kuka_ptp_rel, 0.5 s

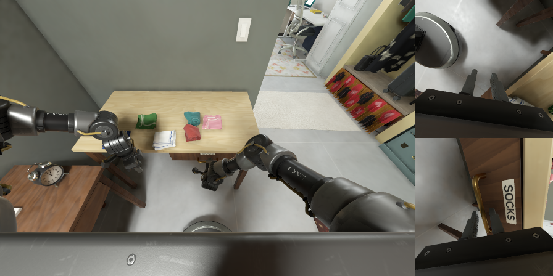R joints 60 -7 -137 69 -25 -69 71, 539 -15 685, 82 0 -57, 57 0 82, 25. L joints 91 46 -124 113 -59 -12 -91, 431 336 840, 1 0 -100, 90 43 1, 31. Torso joints 775. Base. Head 0 52. Camera 125 0 1464, 61 0 -79, 0 -100 0

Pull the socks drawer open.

R: PTP_REL {A1 -0.02, A2 -0.01, A3 -0.02, A4 -0.07, A5 0.04, A6 0.03, A7 0.00}
R: GRIP(0.0)
